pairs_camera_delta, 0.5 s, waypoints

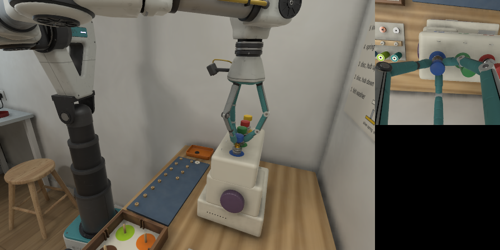R 135 32 524, -1 93 36, 77 -23 60, 22, tips 0 -18 198, 17 7 199, -13 11 199. Base. Camera 500, 1 -93 -36

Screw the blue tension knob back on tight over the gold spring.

position x=-1 y=+0 z=+0 rotation rx=+0.0 ry=-0.1 rz=+0.1 grip=+11 thumb thumb_x=+0 thumb_y=-5 thumb_z=+1 index index_x=+4 index_y=+4 index_z=+0 middle middle_x=-7 middle_y=+1 middle_z=+1 | base forward=+0 left=+0 turn_left=+0.0
